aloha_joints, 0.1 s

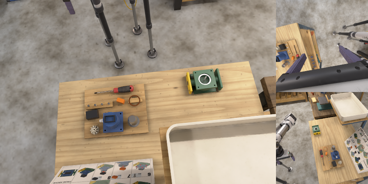R joints -10 107 55 129 57 99 -18, 387 -277 332, -1 -10 -100, -94 34 -2, 110. Torso joints 664. Base. Camera 1122 -254 995, -34 6 -94, 43 90 -9
[-0.181, 1.862, 0.968, 2.246, 1.002, 1.736, -0.310, 1.00, 0.664, 0.000, 0.000, 0.000]

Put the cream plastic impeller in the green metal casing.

[-0.184, 1.856, 0.971, 2.244, 1.005, 1.737, -0.303, 1.00, 0.664, 0.009, 0.000, 0.000]
